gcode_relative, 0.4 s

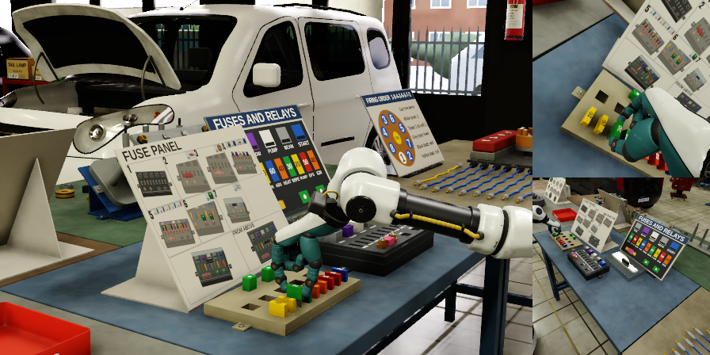R 634 -225 53, 0 0 -100, 87 -49 0, 12, tips 15 27 124, 15 66 125, 6 43 72, -10 41 64, -21 40 58. Base. Camera 590 918 457, 8 -98 -19, -100 -8 1

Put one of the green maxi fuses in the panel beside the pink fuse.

G91 G1 X-17.4 Y-42.9 Z48.4 A0.0 B0.0 C0.0 S0.0
M100 (thumb) -0.1 1.0 -0.3
M100 (index) 0.0 -1.0 -0.3
M100 (middle) 0.3 0.2 -4.6
M100 (ring) 0.1 0.1 -4.4
M100 (little) -0.2 0.1 -2.7
